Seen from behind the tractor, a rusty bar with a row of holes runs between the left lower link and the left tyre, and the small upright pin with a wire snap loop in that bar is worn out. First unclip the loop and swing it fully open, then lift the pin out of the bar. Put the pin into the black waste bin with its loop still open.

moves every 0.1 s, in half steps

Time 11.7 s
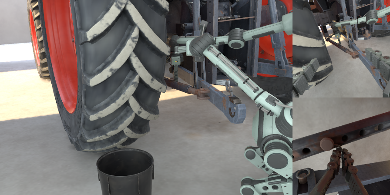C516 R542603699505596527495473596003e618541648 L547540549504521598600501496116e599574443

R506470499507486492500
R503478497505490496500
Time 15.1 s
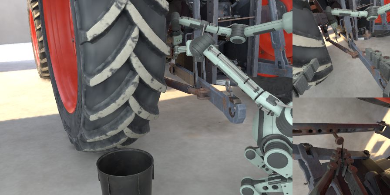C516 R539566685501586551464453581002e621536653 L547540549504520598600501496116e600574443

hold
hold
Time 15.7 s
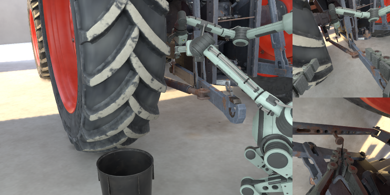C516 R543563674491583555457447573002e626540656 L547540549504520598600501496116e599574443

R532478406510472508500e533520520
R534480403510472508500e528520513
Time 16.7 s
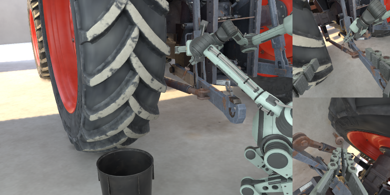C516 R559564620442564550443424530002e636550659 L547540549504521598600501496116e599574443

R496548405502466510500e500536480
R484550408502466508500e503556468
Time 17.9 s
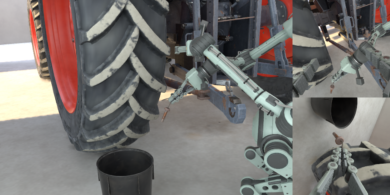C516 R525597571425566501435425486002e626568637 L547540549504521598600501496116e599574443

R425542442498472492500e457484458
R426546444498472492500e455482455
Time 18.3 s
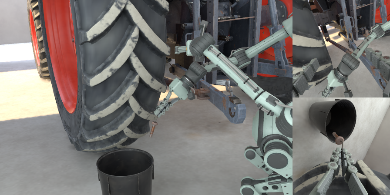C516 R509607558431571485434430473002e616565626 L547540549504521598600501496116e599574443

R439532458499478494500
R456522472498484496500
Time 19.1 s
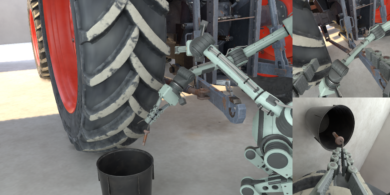C516 R501612552434572478435431467002e609561616 L547540549504521598600501496116e599574443

R491518500501498497500
R477552497503496497500
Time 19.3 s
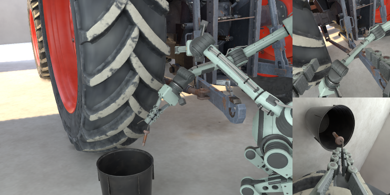C516 R500613552435573478435432466002e609561615 L547540549504521598600501496116e599574443

R467578495505496496500
R467586495506496495500
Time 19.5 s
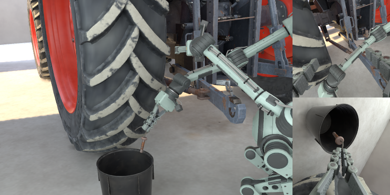C516 R497622551437574478434434464002e607561608 L547540549504521598600501496116e599574443

R470574496505496496500
R477556497503496497500
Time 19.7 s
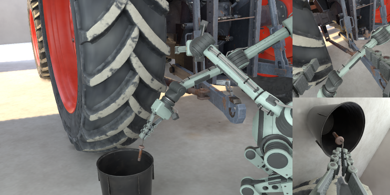C516 R493630551439576478434435462002e605561598 L547540549504521598600501496116e599574443

R487534500
R494514501502500499500
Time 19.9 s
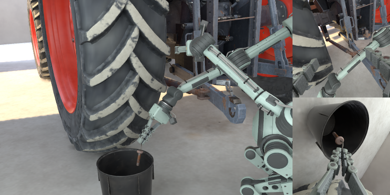C516 R492634551440577478434436461002e604559592 L547540549504521598600501496116e599574443

hold
hold
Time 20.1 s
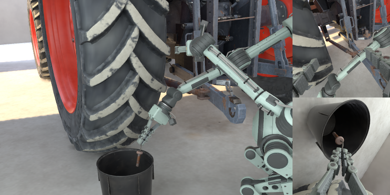C516 R491635551440577478433437461002e604559590 L547540549504521598600501496116e599574443

hold
R500500500500500500518
hold
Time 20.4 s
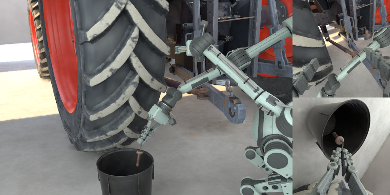C516 R492635551440577478433437461002e604559590 L547540549504521598600501496116e599574443

hold
hold
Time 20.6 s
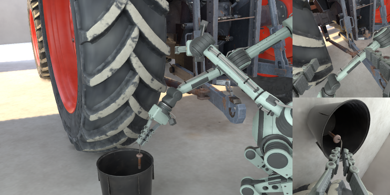C516 R491635551440577478433437461013e604559590 L547540549504521598600501496116e599574443

hold
hold
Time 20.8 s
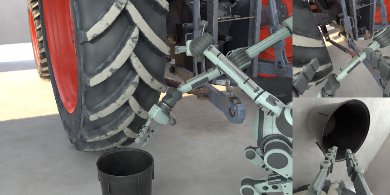C516 R491635551440577478433437461024e604559590 L547540549504521598600501496116e599574443

hold
hold
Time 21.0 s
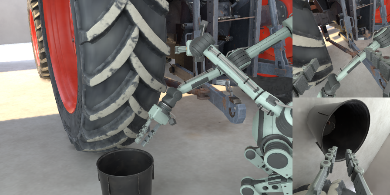C516 R491635551440577478433437461024e604559590 L547540549504521598600501496116e599574443

hold
hold
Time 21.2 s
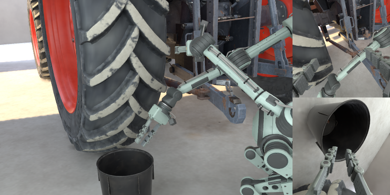C516 R491635551440577478433437461024e604559590 L547540549504521598600501496116e599574443

hold
hold
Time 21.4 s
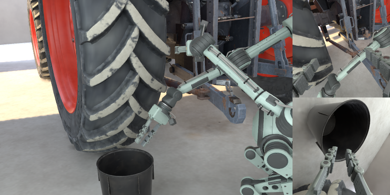C516 R491635551440577478433437461024e604559590 L547540549504521598600501496116e599574443

hold
hold
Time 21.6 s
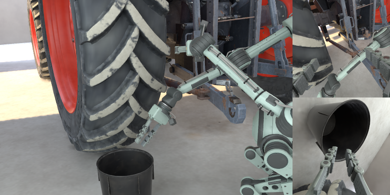C516 R491635551440577478433437461024e604559590 L547540549504521598600501496116e599574443

hold
hold
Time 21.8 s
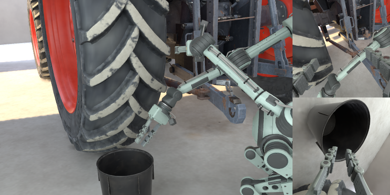C516 R492635551440577478433437461024e604559590 L547540549504521598600501496116e599574443

R489478496495506503500
R480454490486512504500
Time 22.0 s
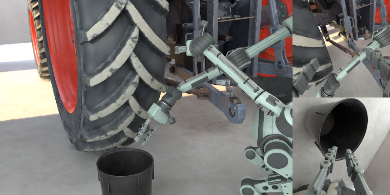C516 R490631550438575478433435465024e604559591 L547540549504521598600501496116e599574443

R468428484480516505500e489480514
R459414479474520505500e486470509
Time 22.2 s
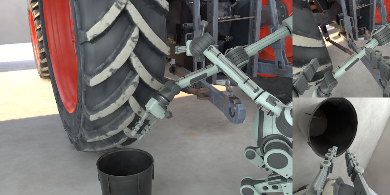C516 R486623548435572476432431475024e603557592 L547540549504520598600501496116e599574443

R456402476471522509500
R459404477473522508500
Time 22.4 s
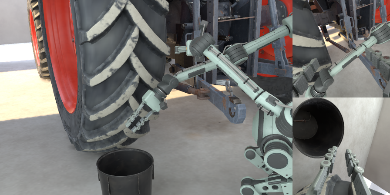C516 R481612546431567474433427489024e601554593 L547540549504520598600501496116e599574443

R466424483478520506500
R475446485485514505500
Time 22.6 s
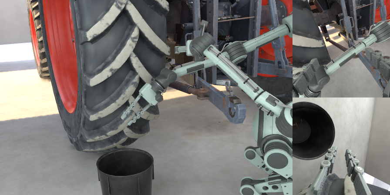C516 R478605544428564474433425499024e600551592 L547540549504520598600501496116e599574443

R487474495490508502500
R495490498496502502500
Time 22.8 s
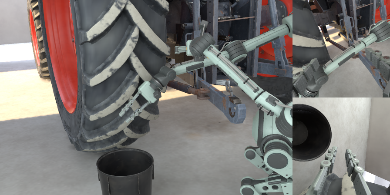C516 R477602544427563474434425502024e600550591 L547540549504521598600501496116e599574443

hold
hold
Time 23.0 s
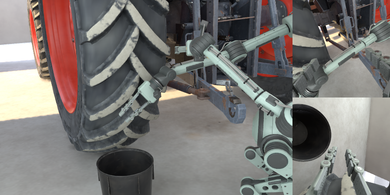C516 R477602543427563474434425502024e600550591 L547540549504521598600501496116e599574443

hold
hold
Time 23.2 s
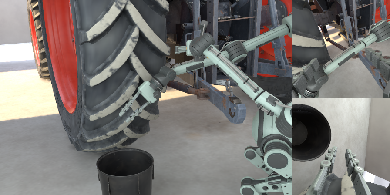C516 R477602543427563474434425502024e600550591 L547540549504521598600501496116e599574443

hold
hold
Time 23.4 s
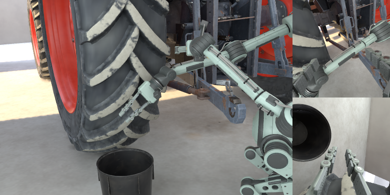C516 R477602543427563474434425502024e600550591 L547540549504521598600501496116e599574443

hold
hold
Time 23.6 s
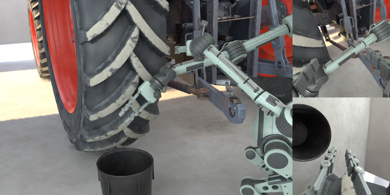C516 R477602543427563474434425502024e600550591 L547540549504521598600501496116e599574443

done
